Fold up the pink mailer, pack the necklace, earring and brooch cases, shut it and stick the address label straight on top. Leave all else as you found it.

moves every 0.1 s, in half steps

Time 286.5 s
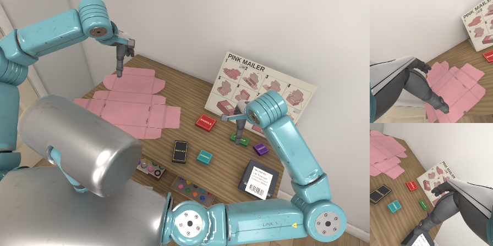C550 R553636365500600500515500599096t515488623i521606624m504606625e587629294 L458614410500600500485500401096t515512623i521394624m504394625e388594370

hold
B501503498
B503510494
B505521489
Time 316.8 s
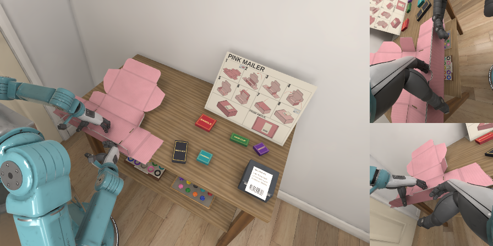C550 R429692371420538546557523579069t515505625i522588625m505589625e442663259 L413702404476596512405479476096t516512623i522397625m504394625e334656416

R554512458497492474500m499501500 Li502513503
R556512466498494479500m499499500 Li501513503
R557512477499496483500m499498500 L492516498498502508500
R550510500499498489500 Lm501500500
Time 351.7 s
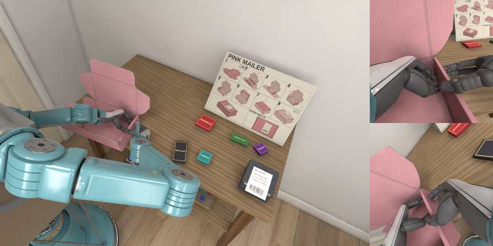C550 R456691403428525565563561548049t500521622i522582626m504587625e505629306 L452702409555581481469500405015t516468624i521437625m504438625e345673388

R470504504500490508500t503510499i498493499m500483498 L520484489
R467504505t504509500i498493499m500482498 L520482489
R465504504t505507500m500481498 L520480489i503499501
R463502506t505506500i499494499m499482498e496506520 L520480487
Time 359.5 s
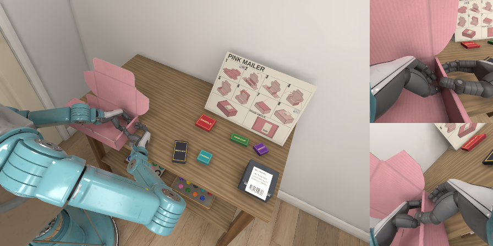C550 R456694403429511570570523568051t530512624i521579625m505577625e497645300 L451702409556580480467500406018t515470625i521437625m504437625e343673389

Rt467512496m500502500 L499500504
L499500504
Rm499502501 L498500506t500499499
hold
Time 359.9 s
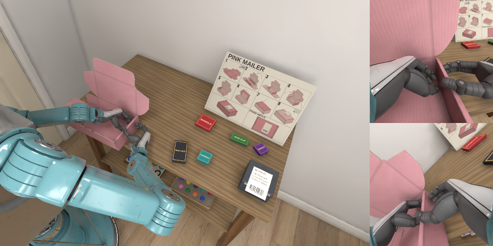C550 R456694403429511569570523568051t530514624i521579625m504579625e497645300 L450702410557580480467500406017t516470625i521437625m504437625e342673389

Rt466510497 Lt499499499
Rt465510496m500501500 L501502502
hold
R488538490t465509497
Rt464509497
Rt465509497
Rt464509497 L503504503
Rt465509497
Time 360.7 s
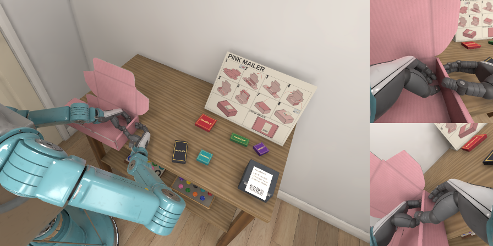C550 R456694403429511569570523568052t531513624i521579625m504580625e497645300 L450702410557580480467500406017t515469624i521437625m504438625e342673389

Rt464509496
Rt465509497
R488538490t464509496
Rt465509497 L494496500500498500500t500502500i500498500m499497500
Rt464509496 L477484493500494500500e478506498
Rt465509497 L461472482500494500500t500505500i500495500m500495500e468510495
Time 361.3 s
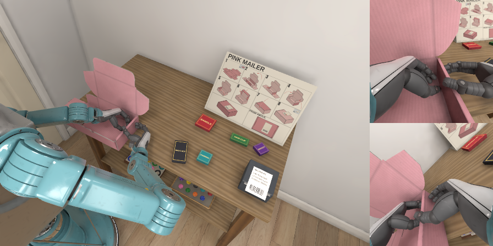C550 R456694403429511569570523568053t531512624i521579625m504580625e497645300 L448700409557580481469500405019t515470624i521436625m504436625e341673389

Rt464509496 L459458469500496500500t500506500i500494500m500494500e469510491
Rt465509497 L464448458
Rt464509496 L467446449
Rt465509497 L469454441
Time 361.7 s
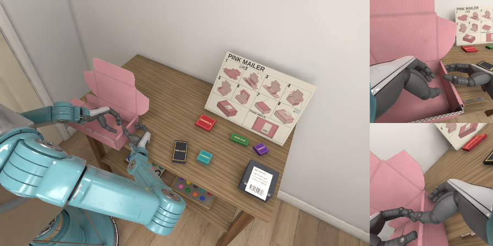C550 R456694403429511569570523568053t531512624i521579625m504580625e497645300 L440690401558580483471501404030t515476624i521430625m504430625e335675386

Rt464509497 L475472434
Rt465509497 L483494437e493510469
Rt464509497 L493520452e491508474
Rt465509497 L500536473e489504482
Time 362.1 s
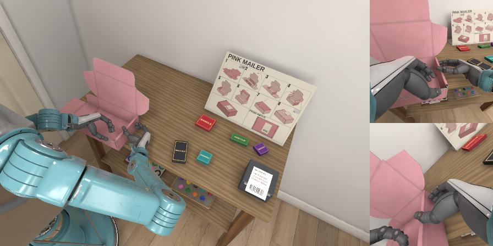C550 R456694403429511569570523568053t531512624i521579625m504580625e497645300 L436687388558580483471501404031t515476624i521430625m504430625e333677379

Rt464509496 L506540493
Rt465509497 L510530509
Rt464509496 L511518518
Rt465509497 L510506522
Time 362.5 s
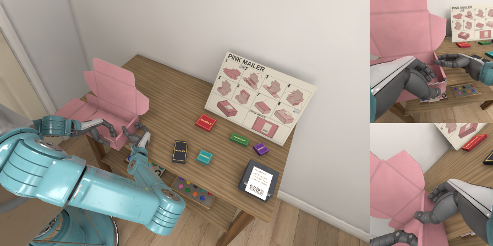C550 R456694403429511569570523568053t531512624i521579625m504580625e497645300 L437694388558580483471500404031t515476624i521430625m504430625e332678378

Rt464509497 L512502522
Rt465509497 L511502520
Rt464509497
Rt465508497 Lt501493499
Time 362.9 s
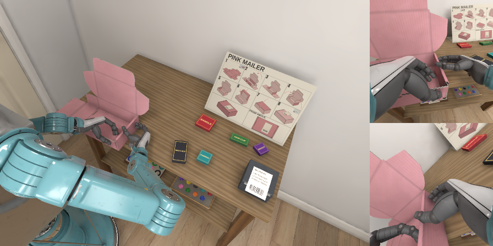C550 R456694403429511569570523568052t531513624i521579625m504580625e497645300 L438694391557580482470500405038t514483625i521430625m504430625e333677380

Rt464508496 L504502507t501491499
Rt465508497 Lt502490499
Rt464508496 Lt501495499i500504500m500505500
Rt465508497 L507502512t501496499
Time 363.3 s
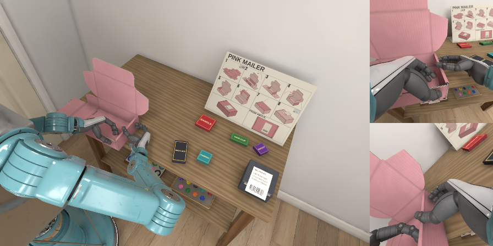C550 R456694403429511569570523568052t530513624i521579625m504580625e497645300 L438694391557580482470500405035t514482625i521432625m504432625e333677380

Rt464508496 L508502515t501498500i500504500m500505500
Rt464508497 L506500514t501498500i500504500m500505500
Rt465507497 L507502512t501498500i500504500
L507502512t501494500i500501500m501500500
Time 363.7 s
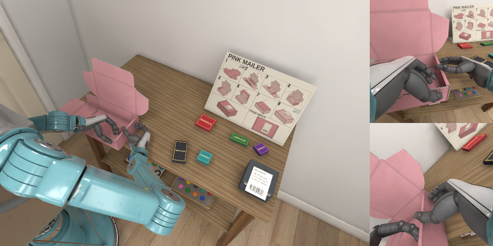C550 R456694403429511569570523568053t530512624i521579625m504580625e497645300 L439693393558580482470500405034t514486625i521437625m504437625e334677381

Rt464508496i500501500 L507502512t502482497i499506498m500502498
Rt465508497m500499500 L507502512t503468493i499513495m500506497
L506502514t505458487i499519492m500510496
R491536489500496494500t465507497
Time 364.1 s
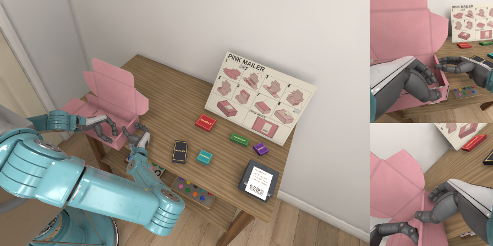C550 R456694403429511570570522568051t530515624i521581625m504581625e497645300 L439694392557580481469499405016t513478624i520451619m504444622e334677381

Lt506460487i500509496m501507498
Rt463503496 Lt506466488i500505499m500505499
Rt464502497i500499500
R487536488t463502496 L508498521t505470489i500500501m500501500
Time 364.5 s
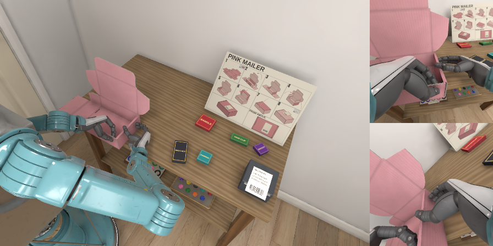C550 R456694403430511570571522567050t531516624i521581625m504581625e497646300 L439694392557580481469499405004t513473623i520458617m504450621e334677381

Rt464501497i499498500m500497501 Lt503494501i501481508m500489505
Rt463501496e478528481 Lt503493502i501480508
Rt464500497e466542465 Lt505490501
Rt464500496i500499500e461546463 L505504512t506483499
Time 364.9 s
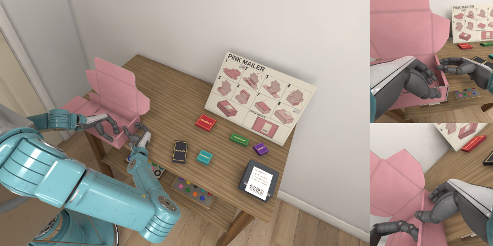C550 R457694404430511570571522567050t530514624i520579625m504580625e494649297 L440693394557580481470500405027t512481626i521439625m504439625e334677382

Rt462500496i501500500e458544467 Lt506479497
Rt463500497e457540471 Lt506477496
Rt462500497i500501500m500499500e457536475 Lt506475495
Rt463499497e462532481 Lt506473494
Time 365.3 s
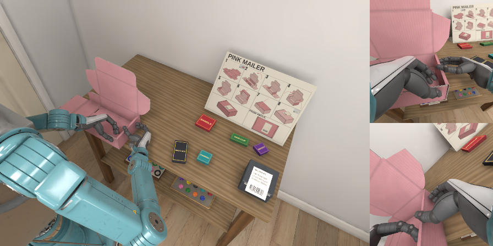C550 R457694404429511570570522568051t530514624i521580625m504580626e486657290 L440693393557580481469499405026t514479626i521438625m504439626e334676382

Rt462499496e469524485 Lt506472493
Rt463498496e478518491 Lt506470493
Re483512493 Lt507469492
Lt507468491
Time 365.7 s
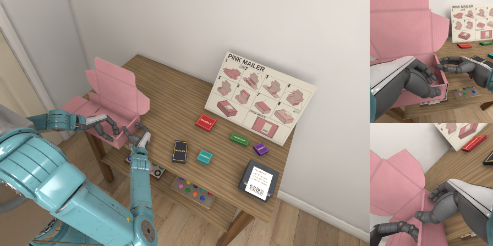C550 R456694403429511570570522568052t530514624i521580625m504581626e480661287 L439693393557580481469499405023t513477626i521438625m504439626e334677382

Rt463497496m500497499e488508497 Lt507468490
Lt508467490
Rm500496499e487508496 Lt508466489
Lt508465488
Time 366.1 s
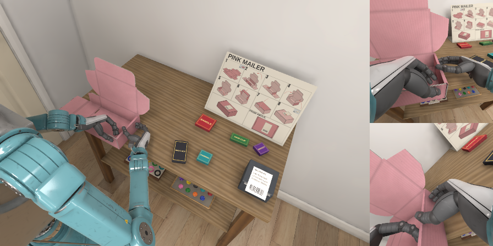C550 R456694403429511569570522568053t529513624i521581625m504581625e478662286 L439693393557580481469499405022t513475626i521438625m504439626e334677381

Rt463497497m500496500e485510495
Ri501498500 Lt509465487
Rm501495500 Lt509465487
Lt509465487
Ri500498500
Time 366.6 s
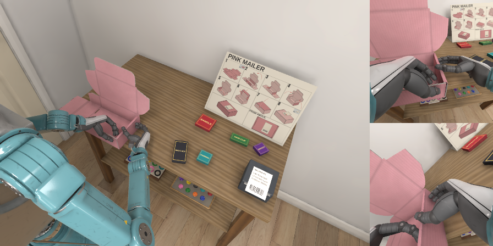C550 R456694403429511569570523568054t529512624i522581625m504581625e478662286 L439693392557580480469499405020t514473625i521438625m504439626e334677381

Ri500497500m500494500 Lt509465487
hold
R490532491493498496500t463491496i500505500m500501500 L504500514t509470488i500495500m500495500
R493522494480502503500t462484494i500513500m500509500 L492498500502500499500t509476490i500490500m500489500e489500503
R497512495471504508500t460478492i499521499m500517500e523480499 L482484497502502499500t508484492i500485500m500484500
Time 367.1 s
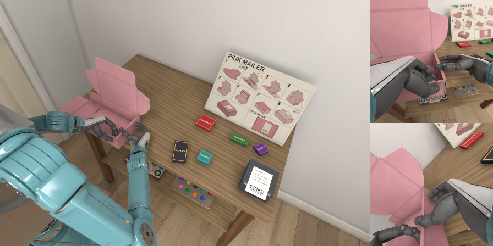C550 R456694403429515569569532565072t521500624i522588626m504585626e479661285 L438694391557580480468499405018t517465623i521432625m504432626e333677381

R501500496466504511500t464476488i499518499m500522499e538470507 L479456506501502498500t506492495
R505492497468506511500t469480486m500525498 L475442522492500498500t503491496i500501500m500501500
R507486498469506512500t480487488i500505500m500519498 L464446537480498496500t500501500i499500500m500500499
R506478500473502507500t491497494i500504500m500506500e541462518 L449458546472498496500t496521505i500495500m500495500
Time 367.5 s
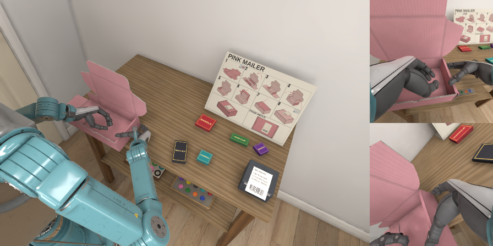C550 R457691402430525567568553551096t488477611i521604625m504613624e487655287 L431683396559577473468491406018t521459619i521427625m504427625e329676385

R501476496482496497500t516505508m500496501e537462517 L441464552469498493500t494532506i500486500m500486500
R500478492492490485500t525510512 L438472555467498492500t495517504i500501500m500501500
R499482489501482475500t524510511 L436478561468500495500t497512501i500499500m500499500
R499482489507478471500t515507505m500498500 L435488566471502500500t498509500i500497500m500497500
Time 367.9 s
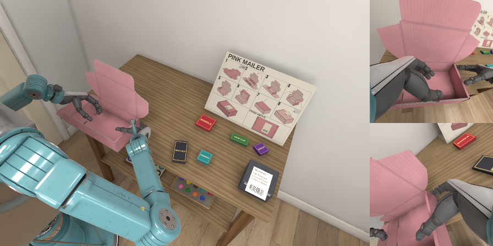C550 R457687400428537560569547555096t511486622i521604625m504607625e493648289 L418677407562566457468471410048t516484624i521421626m504421625e317672392

R500482487509478469500 L432496574475502501500t499515500i500487500m500487500
R498484487507478469500 L431502578475502501500t500518500i500483500m500483500e436462540
R498484487507478471500 L431504578477502501500t500517500i500482500m500482500e441460537
R497484489507478471500 L433504580476502503500t500513499e454462530
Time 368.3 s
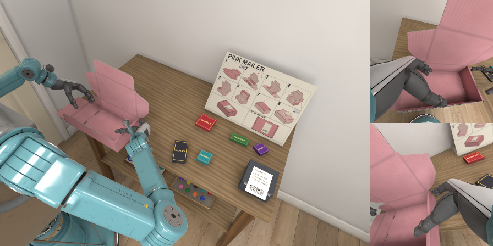C550 R457684397429550550568528568096t515488623i521604625m504606625e497642289 L403676423560558445468455417089t515504625i521401626m504401626e304665401

R498482487509478469500 L437504581479502502500
R498482487507478469500 L450506585483502501500
R495484488507478471500 L474510588487502502500
R493486494507476471500 L496516584
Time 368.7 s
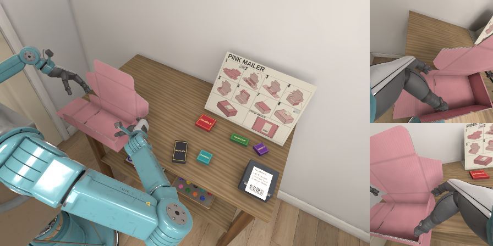C550 R456681394434563542560509579096t515488623i521604625m504606625e500636288 L394677442559552438467445423096t515509624i521398625m504398626e301658407

R490490499504476472500 L512528566498500501500
R484494504500476471500 L517544541
R478496512498474472500 L517558513
R476498518498474472500 L511556499
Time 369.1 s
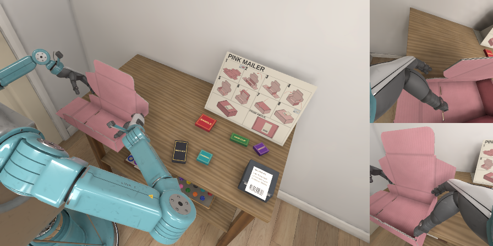C550 R453680396442575531545498589096t515488623i521604625m504606625e502634293 L398687449558551437467445424096t515509624i521398625m504398626e308659410

R475500520497474474500 L504532495
R473502519497474474500
R473502521496472472500
R473502521496472472500 L500500500
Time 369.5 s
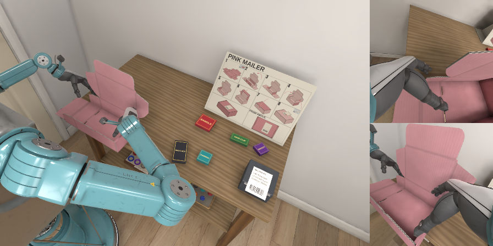C550 R448681399454587519525492596096t515488623i521604625m504606625e502636303 L398689448559552438467445423096t515509624i521398625m504398626e309660409

R473502521497474474500
R473502519497474474500
R473502519496474472500
R473502521496474472500e494494563
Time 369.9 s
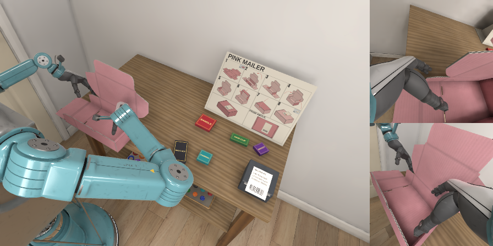C550 R442682403469595509505492600096t515488623i521604625m504606625e501637315 L398689448559552438467445423096t515509624i521398625m504398626e309660409

R471502521495474474500
R471502521498474472500
R472502519498474472500
R473506519497474474500
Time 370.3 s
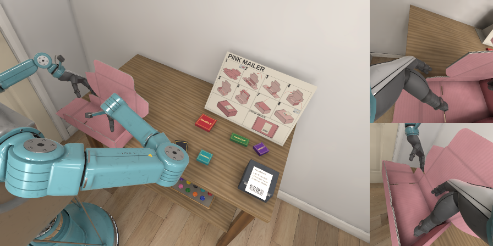C550 R437682407488599503484495599096t515488623i521604625m504606625e499636328 L398689448559552438467445423096t515509624i521398625m504398626e309660409

R476516518497476476500
R481536515497482480500
R490562514499490489500
R497580512500494494500
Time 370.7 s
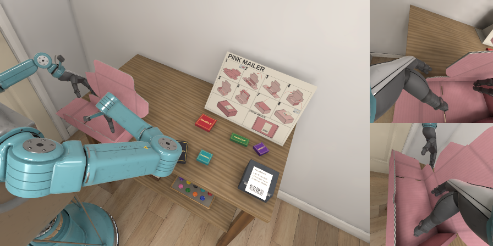C550 R434692410499600500472500596096t515488623i521604625m504606625e494638336 L398689448559552438467445423096t515509624i521398625m504398626e309660409

R499586510
R500574506
R501552502e490518499
R500530500
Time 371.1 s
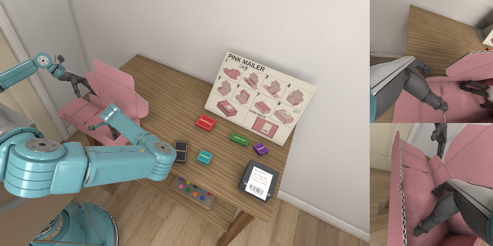C550 R434705412500600501471499596096t515488623i521604625m504605625e490644336 L398689448559552438467445423096t515509624i521398625m504398626e309660409

R500514500
Rm500502501
hold
hold
Rm500503501
hold
Rm500504500
hold
hold
Rm500505500
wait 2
Rm499506500
hold
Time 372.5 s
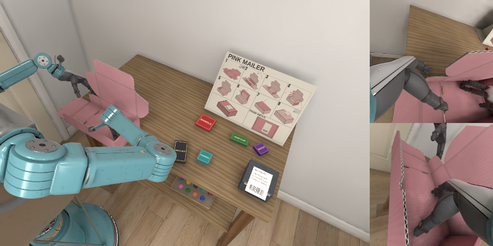C550 R434705412500600503471497596096t515488623i521604625m504606625e490645335 L398689448559552438467445423096t515509624i521398625m504398626e309660409

hold
L489500472500502500500
L481500442500506500500
L481500430500506500500
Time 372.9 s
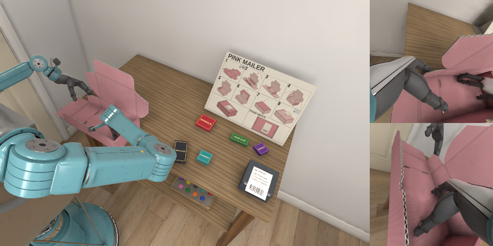C550 R434705412500600502471498596096t515488623i521604625m504609625e490645335 L395689440557552437465445424096t515509624i521398625m504397625e305661406

Rm500502501 L490500428498504499500
Rm501501501 L504500428m500501500
L516498430498502499500
Rm501500501 L534498439
